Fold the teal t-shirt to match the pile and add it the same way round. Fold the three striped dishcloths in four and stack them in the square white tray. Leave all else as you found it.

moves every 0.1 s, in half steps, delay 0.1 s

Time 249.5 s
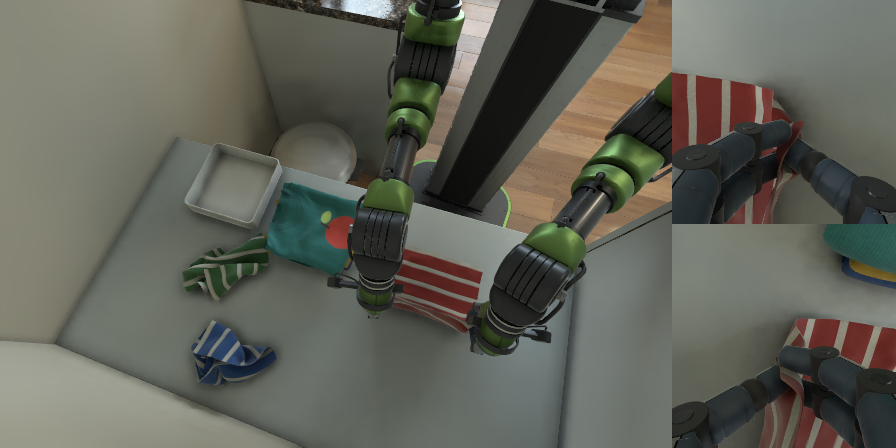C568 R510686284501599510506490599000t500497641i512505644m488506645e535627379 L559685267503599510472510405000t500506646i512496646m488497647e624627339

R507500524488502501500 L510500527488500505500
R510500533482504503500 L512500537482500505500
R512504541476504503500 L515502547478500507500
R515506547474504504500 L515504551474500507500
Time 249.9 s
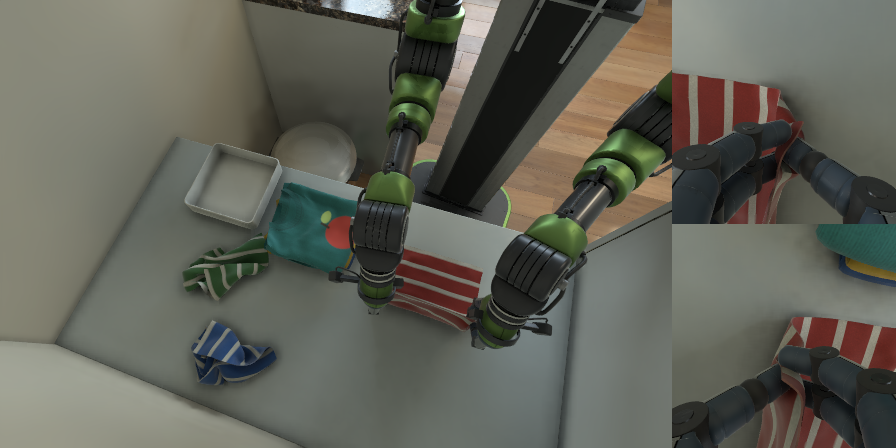C568 R511686286501600506507494600000t500497641i512505644m488506645e536628384 L560685270501600505472505404000t500506646i512496646m488497647e628629343

R515508549472504502500 L517506555474500507500
R515508547472506502500 L517508555472500508500
R515512547472508504500 L517514555472500508500
R515514547474510504500 L517518555472500508500
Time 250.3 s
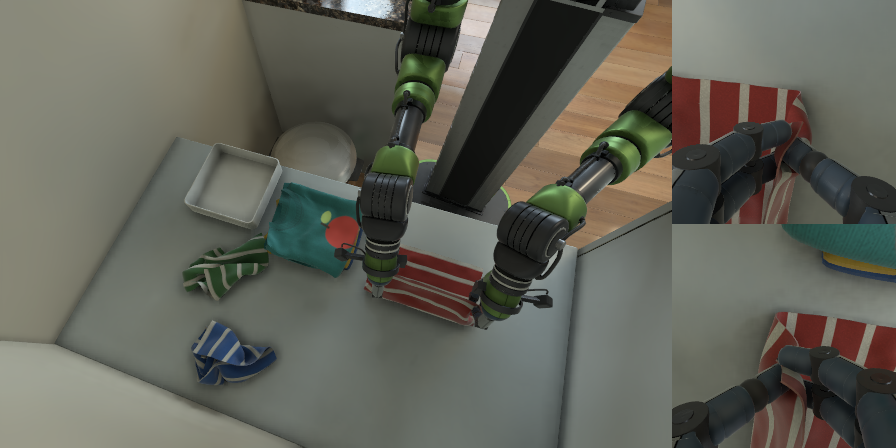C568 R513687293499600491509509599000t500497641i512505644m488506645e540630398 L562686277497600491472491404000t500506646i512496646m488497647e637630352

R513518547474510504500 L517524555473500510500
R513520547474510504500 L517528555475500509500
R513524547474510504500 L517532555475500509500
R513528547474510504500 L517534553474500507500
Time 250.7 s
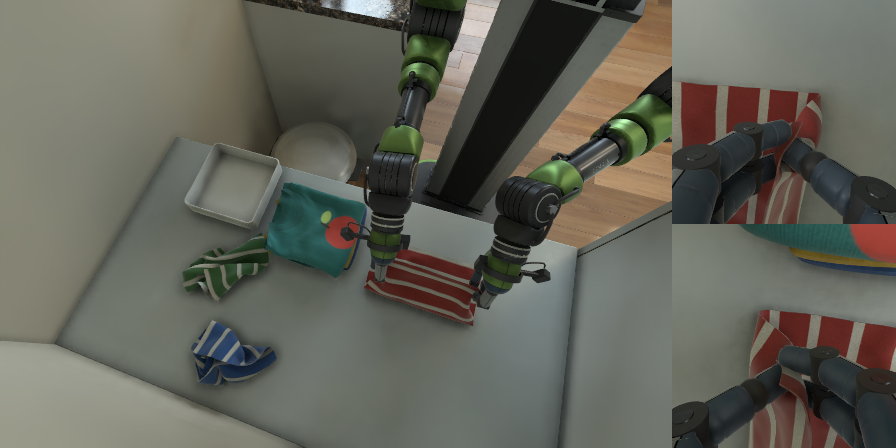C568 R515690300497597478514522596000t500497641i512505644m488506645e544630411 L565689285493597477473476407000t500505646i512496646m488497647e647630359

R515530547474510506500 L517536551476500507500
R515534547474510506500 L515536547478500507500
R515538545476510505500 L515540545478500507500
R515538543478510505500 L512540541480500505500
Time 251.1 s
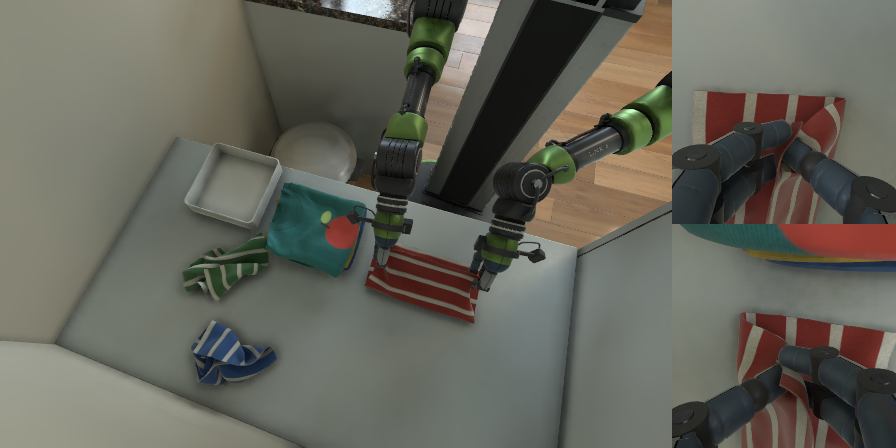C568 R516694306493593465518536592000t500497641i512505644m488506645e548628422 L567694293490593465474463411000t500505646i512496646m488497647e654630362

R512534535482508503500 L510534533484502505500
R508526528486506503500 L507526524488502503500
R505516516
hold
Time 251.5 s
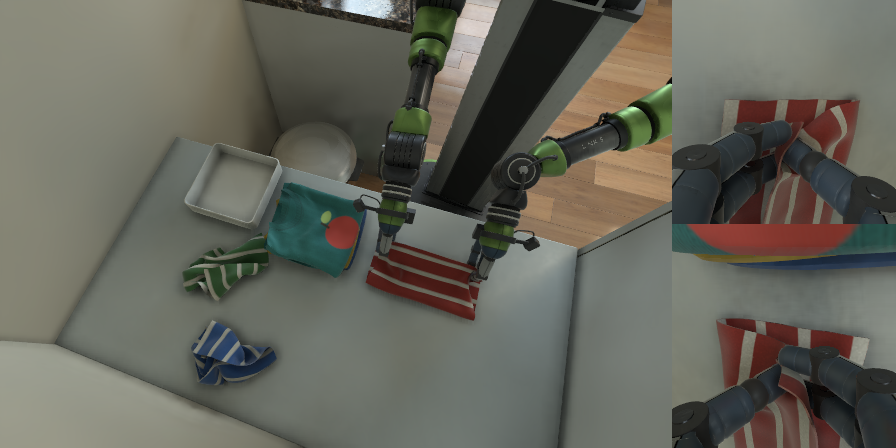C568 R518700312489589456522545587000t500497641i512505644m488506645e549627429 L569700298487589456475454415000t500505646i512496646m488497647e658629361

hold
hold
hold
hold
hold
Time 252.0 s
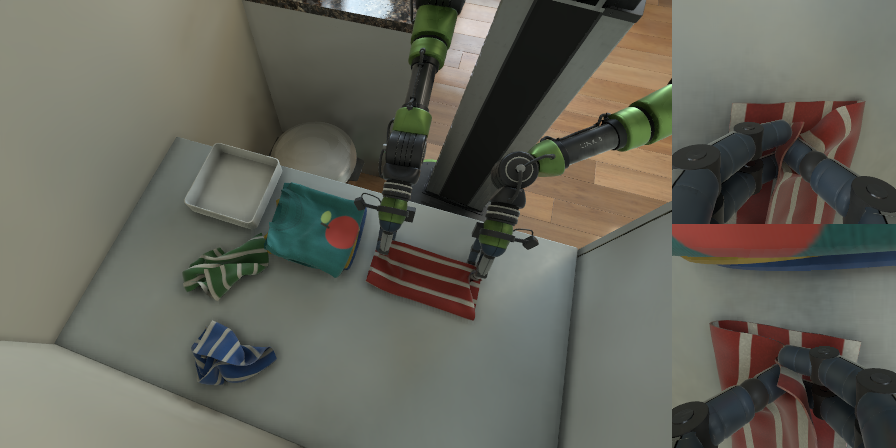C568 R518701313489588455522547586000t500497641i512505644m488506645e549626430 L569701299487588455475453415000t500505646i512496646m488497647e658629361

hold
R500500500
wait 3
R500500504 L502500504i500523487
R500500506t500511494i500489495m500489494 L504500506t500476486i500518491m500517491
R501500510t500496501i500502500m500502499 L505500510t500496495i500500497m500500497
R503498510t500488505i500508502m500508502 L505500510t500502499i500498500m500497500
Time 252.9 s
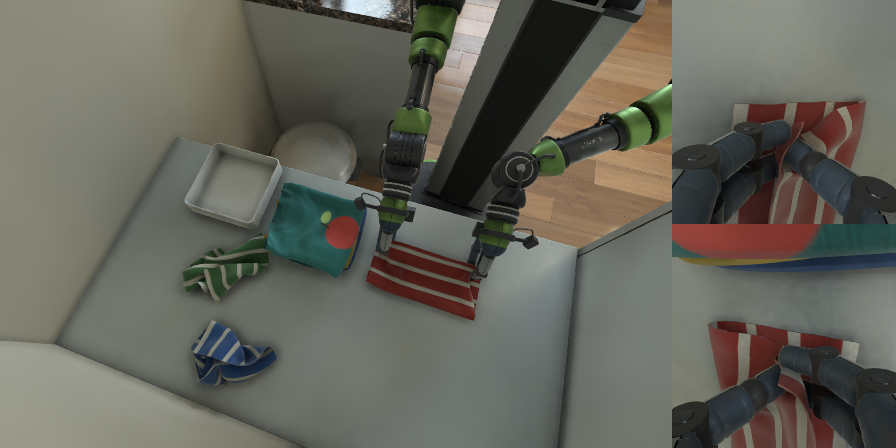C568 R518701313489588455522547586000t500497641i512506644m488506645e549626430 L569701299487588455475453415000t500506646i512496647m488497647e658629361

R503498510t500482505i500514502m500514502 L505500510t500512500i500488500m500487500
R503498510t500486504i500510502m500510502 L505498510t500508501i500493501m500492501
R503500510t500490501i500509501m500508501 L505498510t500513500i500487500m500486500
R503500510t500496500i500504500 L505498510t500504500i500496500m500496500
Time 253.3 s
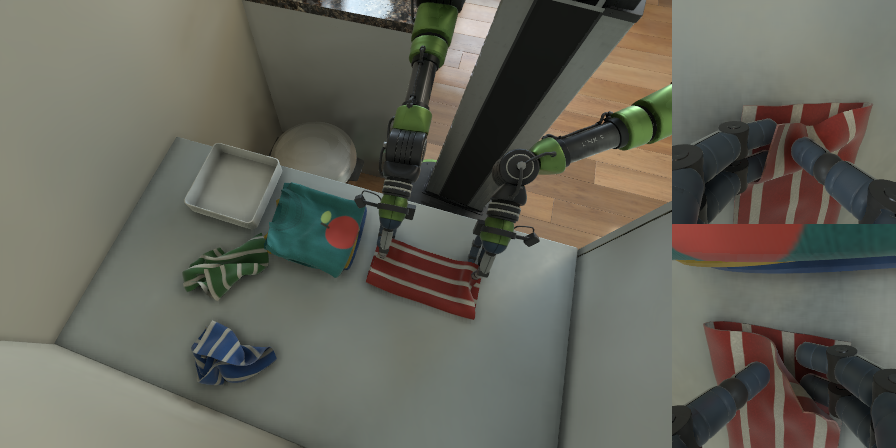C568 R519701314489588455522547586019t500481646i512517647m488518647e549626431 L570701300487588455475453415010t500514646i512487646m488487647e659629361

R503500510t500497500i500504500m500504500 L504500508t500507500i500492500m500492500
R503498512t500498500i500503500 L507500510i500496500m500496500
R503496516 L509498514t500505500i500495500m500495500
R505496522t500498500i500502500m500502500 L513498519i500497500m500497500
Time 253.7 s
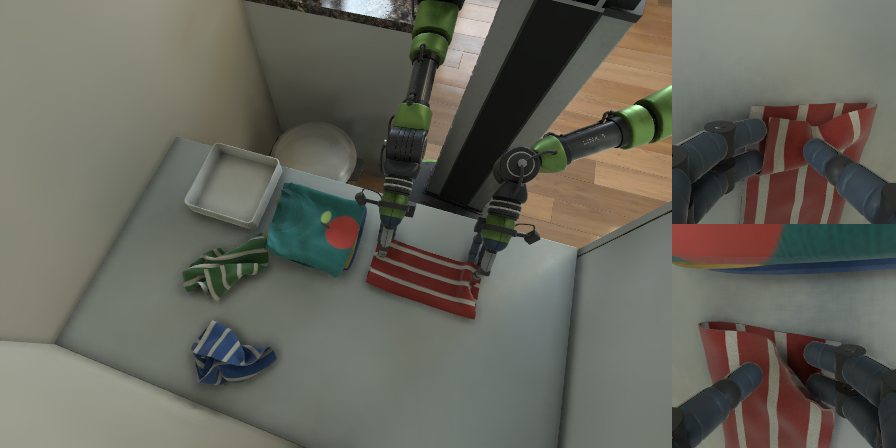C568 R519701316489588455522547586028t500477646i512522647m488522647e550626432 L570701302487588455475453415025t500522646i512480646m488479647e660629361

R506494528 L517496523
R506494532 L518496527t500502500i500498500m500498500
R506494532t500499500i500501500m500501500 L518496527t500501500
R506494530t500496500i500504500m500504500 L516496527t500503500i500497500m500497500
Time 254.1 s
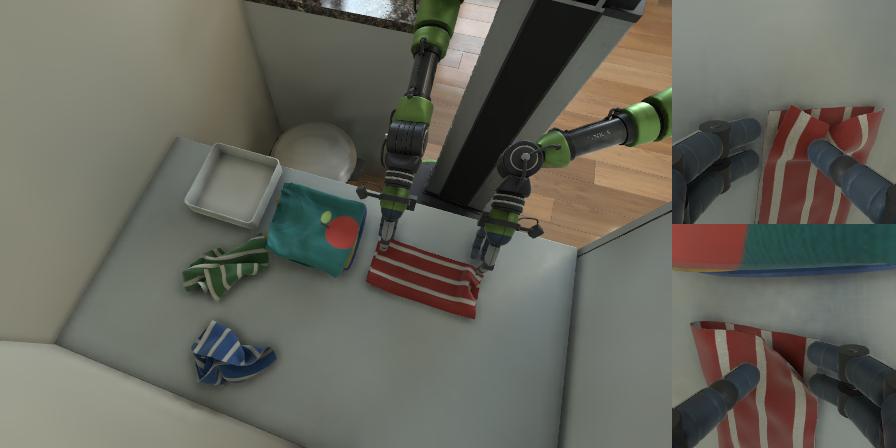C568 R520700320488588455522547586031t500475646i512523647m488523647e551624436 L573700305487588455475453415031t500525646i512477646m488477647e663628361

R505494524500498500500t500496500i500505500m500505500 L515496521
R503492516502496500500 L513494513
R503486510504492500500t500498500m500502500 L513490509
R502480506504486500500 L515486509
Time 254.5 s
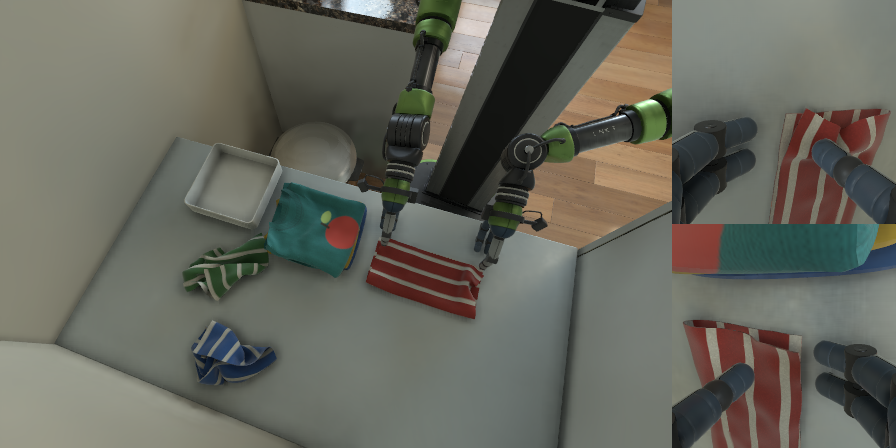C568 R520699323489589455521546586039t500472646i512528647m488528647e552623439 L575700308487588455475453415036t500527646i512474646m488474647e666627360

R506472504506480498500 L521480511502498500500
R508464504506476498500 L527476514
R508462502508474500500 L529474514
R506464502508472500500 L529474514502500500500
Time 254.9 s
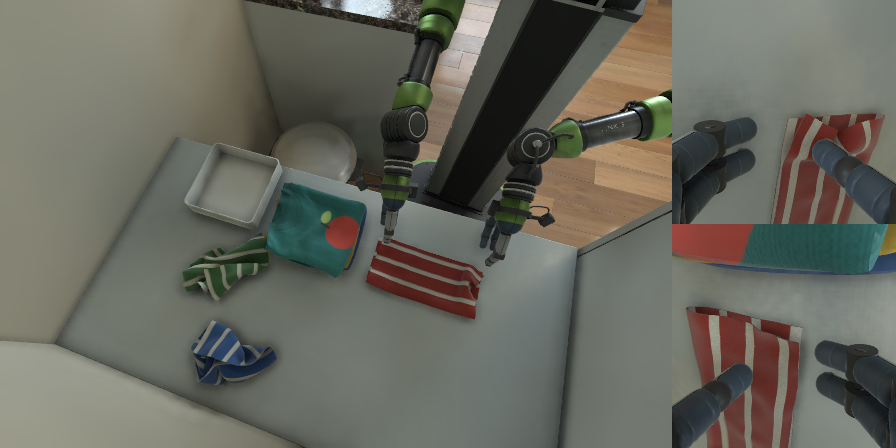C568 R521695324494590457513543589040t500471646i512528647m488528647e555622439 L578697310487589455475454415036t500527646i512474646m488474647e669626360

R502472502510472499500 L531474514
R500478500510470499500 L529474512
R500486498512466501500 L531474512
R500492496512460505500 L529474510502500500500
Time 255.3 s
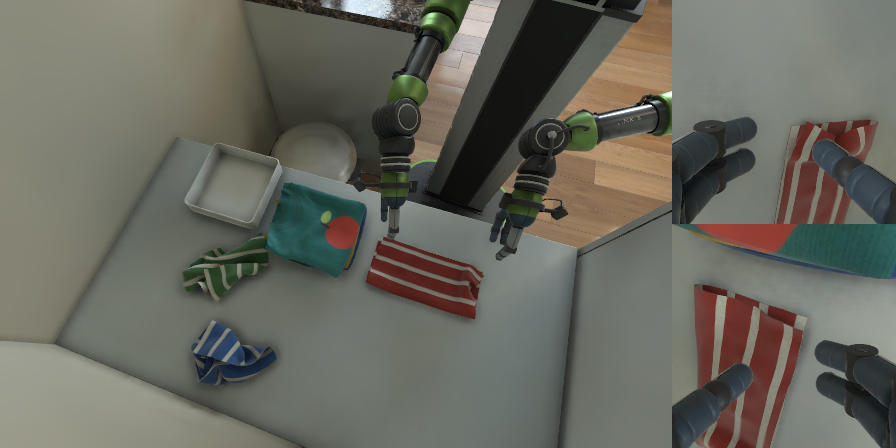C568 R522691324500592462499538592040t500471646i512528647m488528647e558623437 L583693312487589456475454415036t500527646i512474646m488474647e675624360

R498494494512454507500 L529476510
R496494492513452509500 L529476508
R495496490515450509500 L529476508
R495496486515452509500 L529476508502500498500
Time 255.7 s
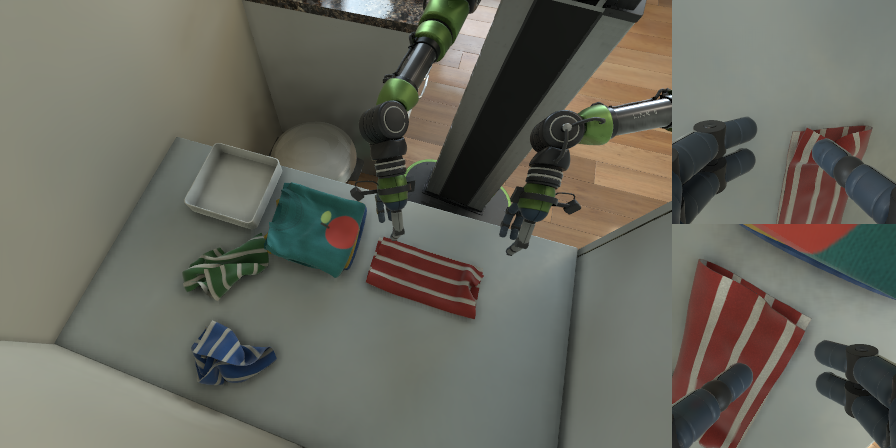C568 R522690323504595468476532592040t500471646i512528647m488528647e558625431 L587689313487589457475455414036t500527646i512474646m488474647e680622360

R493496482515452509500 L529476508
R493496480515452509500 L529478508
R493496476515450509500 L529478508
R491496475515450509500 L529478508
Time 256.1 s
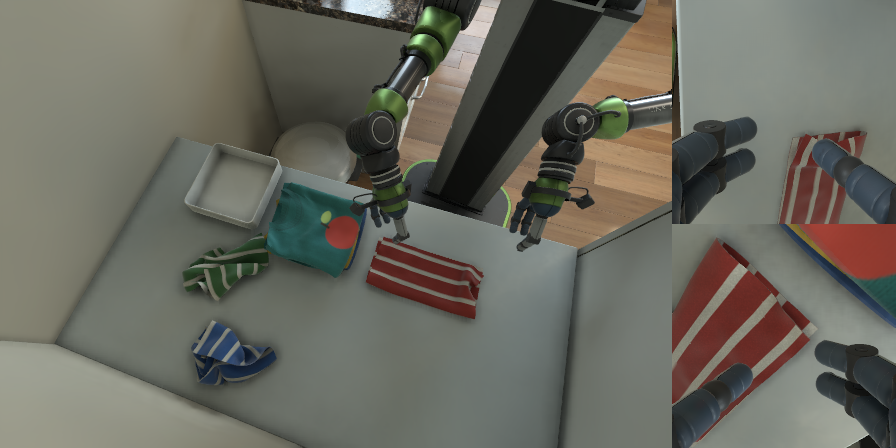C568 R521690321506597477451523584040t500471646i512528647m488528647e554628423 L592686314488590458475456414036t500527646i512474646m488474647e685620359

R490498473515450509500 L528478506502500500500
R490496471515452509500 L530478506
R490498467515452509500 L528478504
R490496465515452509500 L528478506
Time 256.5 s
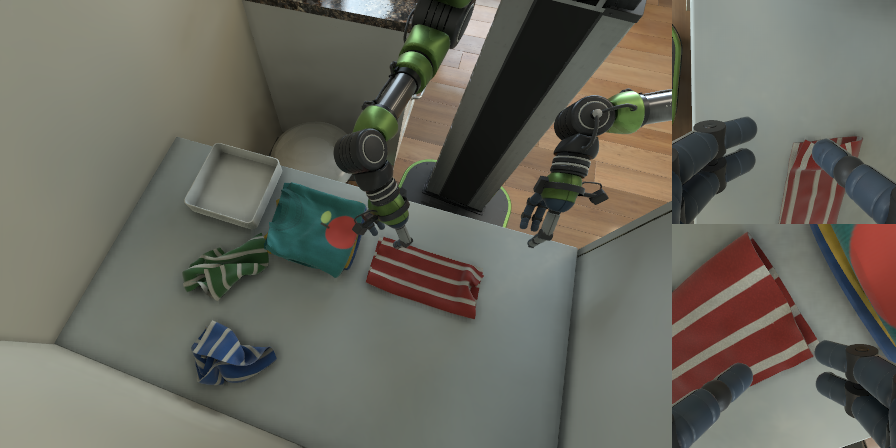C568 R519690317506599486430514570040t500471646i512528647m488528647e547630413 L596682315488590458475457413036t500527646i512474646m488474647e690617359

R488498463515452509500 L528478504
R488498463513452509500 L528480504
R488498463513456509500 L526482502502500500500
R490498467510462507500 L522484503
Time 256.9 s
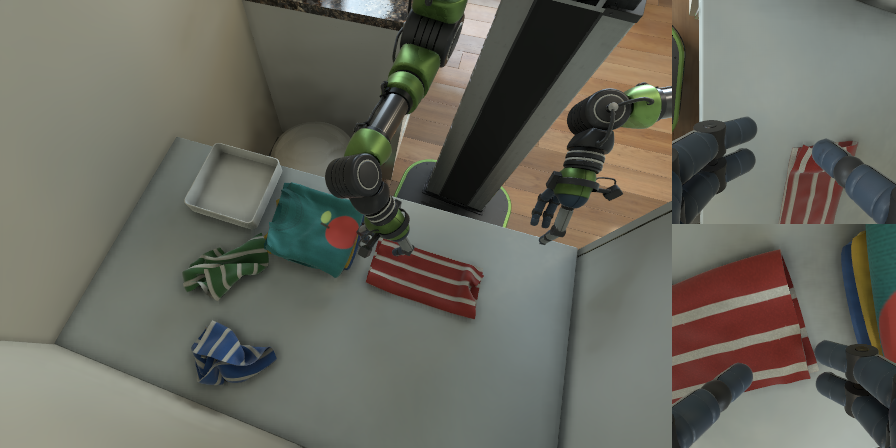C568 R518690311503600495414505550040t500471646i512528647m488528647e541631401 L600679316488590459475457413036t500527646i512474646m488474647e694615359

R493498474508472506500 L516488503
R495498484506480504500 L512492503
R498498492
hold
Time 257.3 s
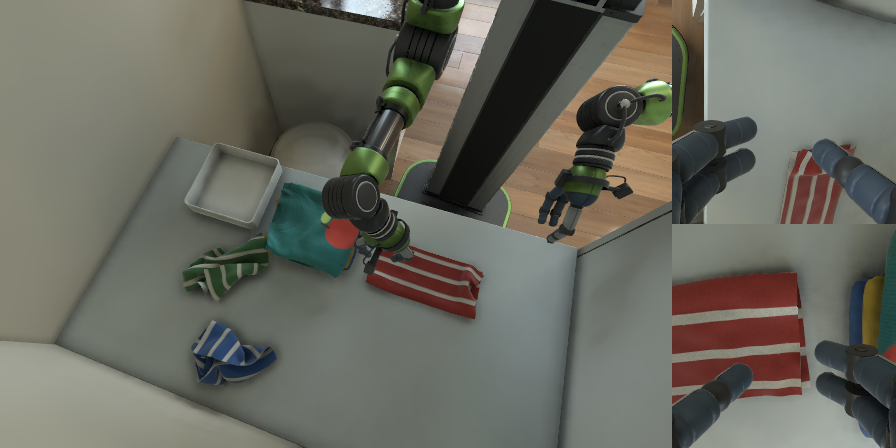C568 R516690307500600500407501536040t500471646i512528647m488528647e537630392 L603677316488591459475458413036t500527646i512474646m488474647e697612360

hold
hold
R502508500500498500500t500501500i500499500m500499500
R506516500t500505499i500496499m500496499
R510528499t500501500i500499500m500499500
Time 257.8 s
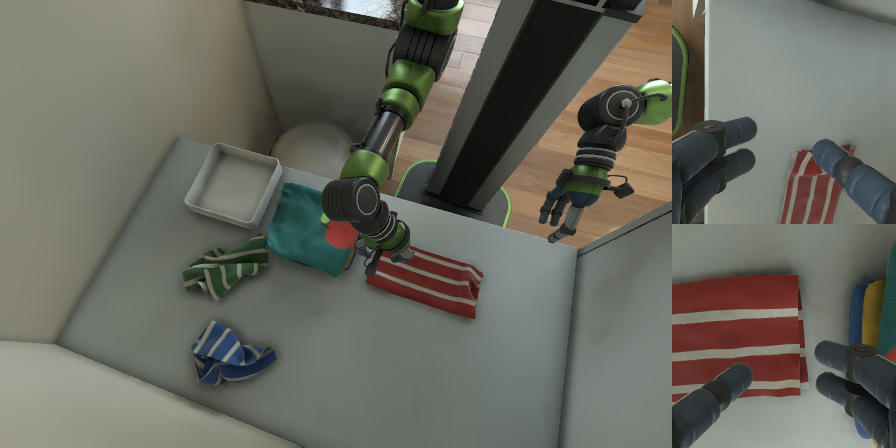C568 R516690307500600500406500535040t500471646i512528647m488528647e536630391 L603677316488591459475458413036t500527646i512474646m488474647e698612360

R510536499498496500500t500505499i500496499m500495499
R510542499t500499500i500500501m500500501
R510544499500496500500t500499500m500501500
R508544502500496500500i500501500m500502500
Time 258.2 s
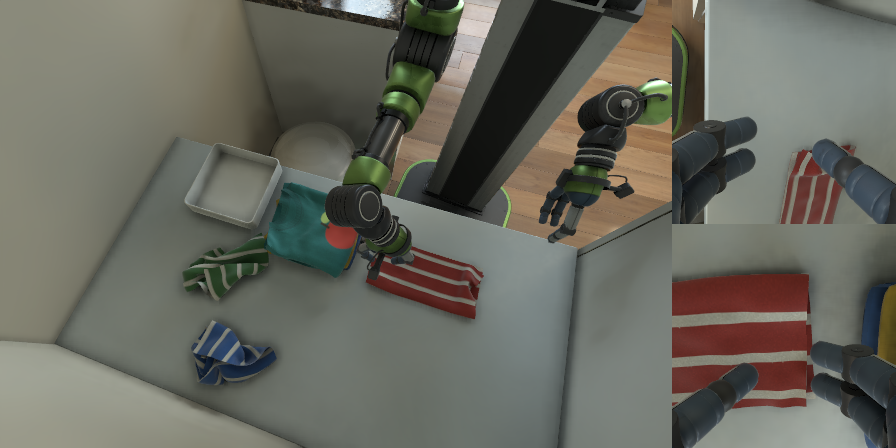C568 R518695306500600500406500533033t500475645i512525646m488524646e536629390 L603677316488591459475458413036t500527646i512474646m488474647e698612360

R506544502m500501500
R504540502
R502534502
R502522502
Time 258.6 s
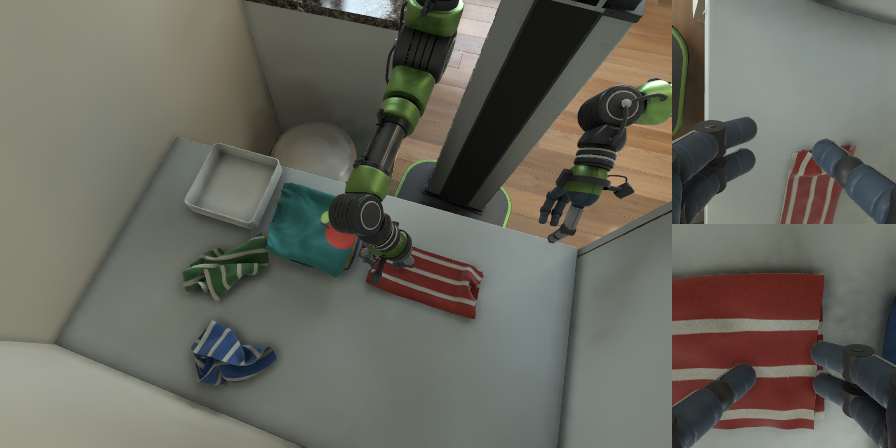C568 R519702306500600500405500532036t500473645i512526646m488526647e536629389 L603677316488591459475458413036t500527646i512474646m488474647e698612360

hold
hold
hold
hold
Rt500507498i500495499m500494498
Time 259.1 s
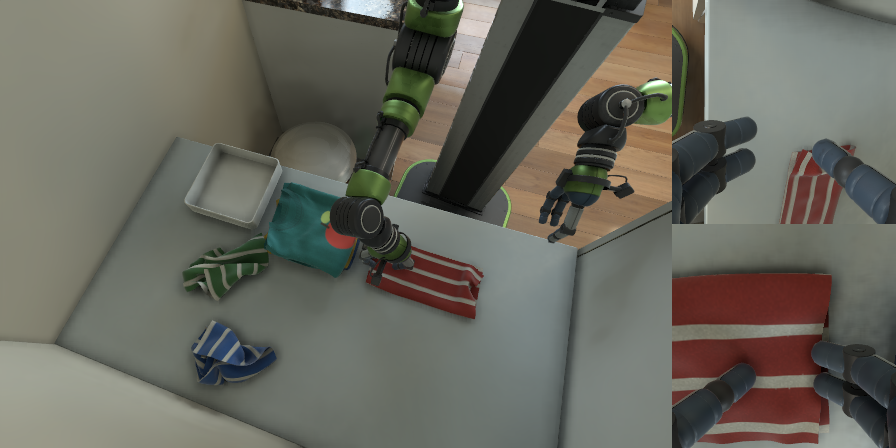C568 R519704306500600500405500532036t500473645i512526646m488526647e536629389 L603677316488591459475458413036t500527646i512474646m488474647e698612360

R500502502t500515496i500489498m500488497
Rt500519493i500485496m500484495
Rt500516494i500486496m500486496
R502500500t500507498i500492498m500492498
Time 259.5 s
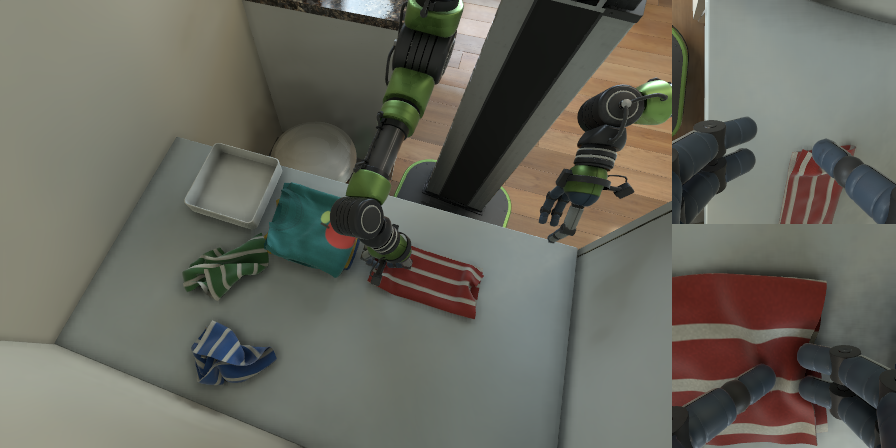C568 R519705306500600500405500532008t500489640i512515644m488514643e536629389 L603677316488591459475458413036t500527646i512474646m488474647e698612360

Rt500500502i500498501m500498501
Rt500495503i500503502m500503502
Rt500490504i500507503m500508503
Rt500488504i500509503m500510503
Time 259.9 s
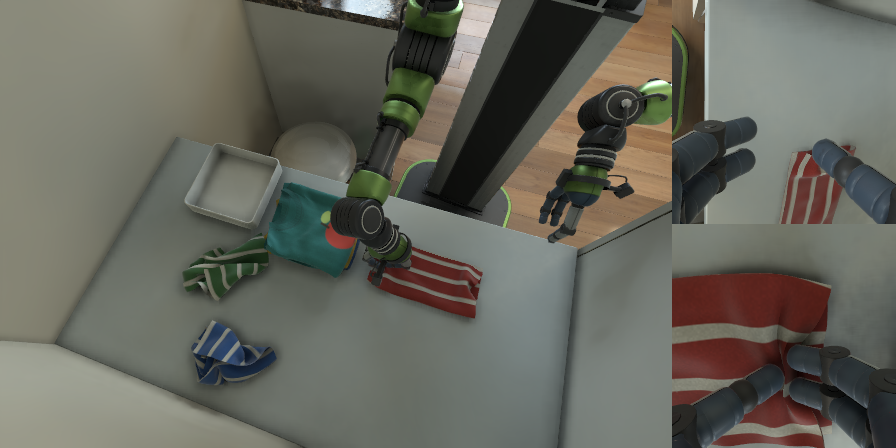C568 R519705306500600500405500532004t500490641i512511644m488511643e536629388 L603677316488591459475458413036t500527646i512474646m488474647e698612360

Rt500490504m500508503
Ri500507502
Ri500503502
R502502502t500504499i500498500m500497499
Rt500509497i500493498m500493498
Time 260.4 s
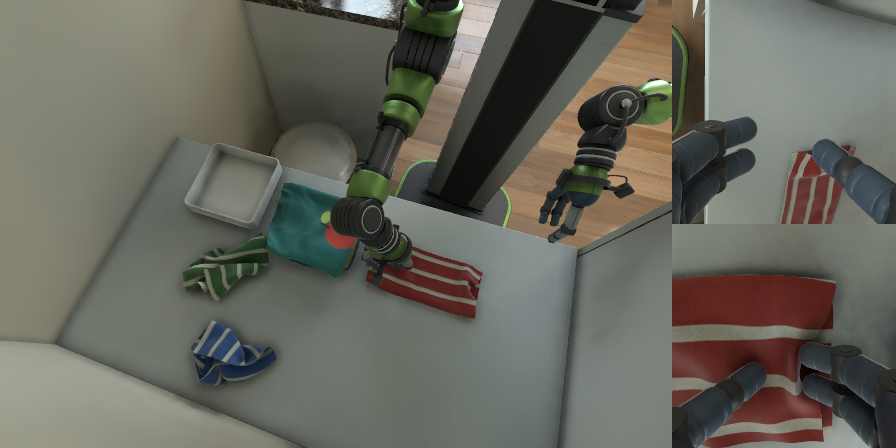C568 R519705306500600500405500532022t500480645i512518646m488519647e536629388 L603677316488591459475458413036t500527646i512474646m488474647e698612360

Rt500511496i500491497m500491497
Rt500507498i500494499
Rt500501500i500498500m500498500
Rt500500501i500499501m500499501
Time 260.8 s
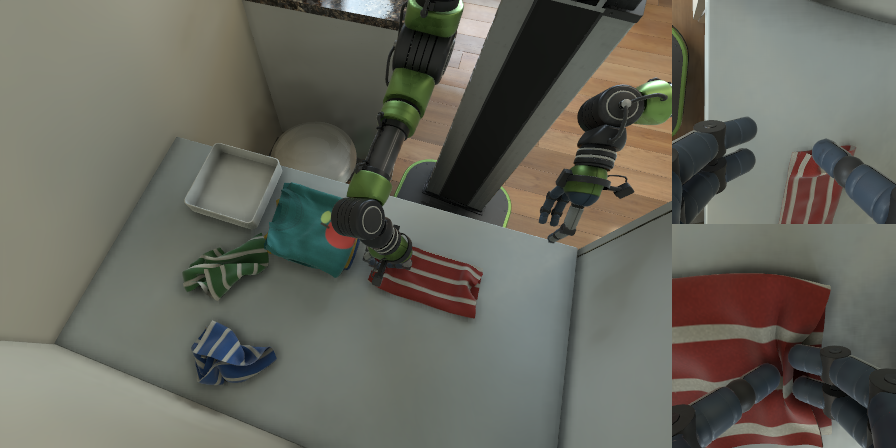C568 R519705306500600500405500532004t500490642i512511644m488511644e536629388 L603677316488591459475458413036t500527646i512474646m488474647e698612360

Rt500498501i500500501m500501501
R502500502t500503500i500497500m500497500
Rt500505499i500496499m500496499
R504502502t500512495i500491496m500490496
